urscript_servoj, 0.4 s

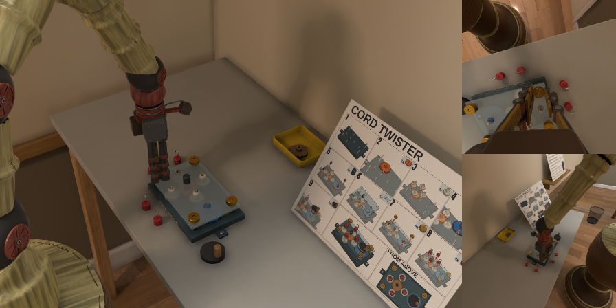R joints -38 14 38 97 0 30 -132, 436 314 68, 1 1 -100, 17 99 1, 24. Torso joints 247. Base. Camera 42 -740 1034, 38 67 -64, 87 -50 -1
servoj([-0.6576, 0.2438, 0.6621, 1.6928, -0.0016, 0.5270, -2.3112])
rq_move(209)
set_torso([0.247])
set_base([0.000, 0.000, 0.0000])

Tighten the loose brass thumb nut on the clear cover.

servoj([-0.6586, 0.2391, 0.6646, 1.6967, -0.0076, 0.5210, -1.4246])
rq_move(255)
set_base([0.000, 0.000, -0.0001])
